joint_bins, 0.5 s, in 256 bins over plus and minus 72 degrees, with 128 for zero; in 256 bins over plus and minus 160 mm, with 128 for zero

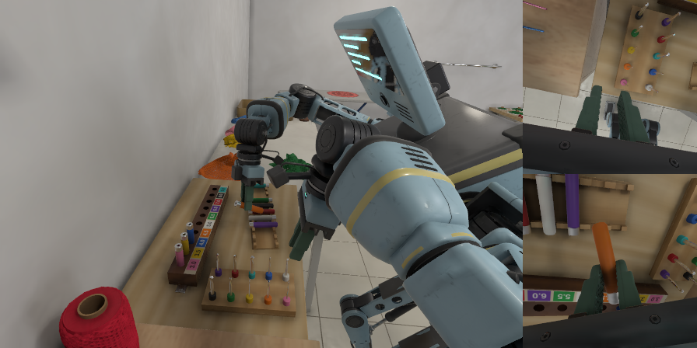R joints 141 23 -104 95 -68 70 40, 519 -32 122, 1 24 -97, -47 86 20, 16. L joints 151 61 -87 132 -74 97 -108, 395 251 226, 26 1 -97, 1 -100 -1, 21. Torso joints 346. Base. Camera 441 647 567, 5 -89 -45, -100 -8 4

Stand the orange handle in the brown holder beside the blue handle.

101 148 146 131 112 78 64 1 128 128 128 128 128 128 128 49 128 128 128 128
